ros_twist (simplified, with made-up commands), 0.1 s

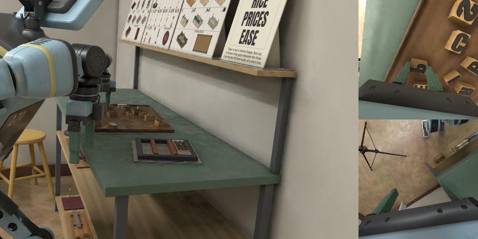R 380 -305 118, 0 0 -100, 0 100 0, 110. L 216 596 36, -1 1 -100, 82 58 0, 41. Base. Camera 625 -1198 410, -3 98 -22, 100 5 8

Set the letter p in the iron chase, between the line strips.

right_twist: {linear: {x: 0.000, y: 0.000, z: 0.000}, angular: {x: 0.00, y: 0.00, z: 0.00}}
right_gripper: {position: 0.110}
left_twist: {linear: {x: 0.001, y: -0.007, z: 0.092}, angular: {x: 0.00, y: 0.00, z: 0.00}}
left_gripper: {position: 0.031}
cmd_vel: {linear: {x: 0.000, y: 0.000}, angular: {z: 0.00}}
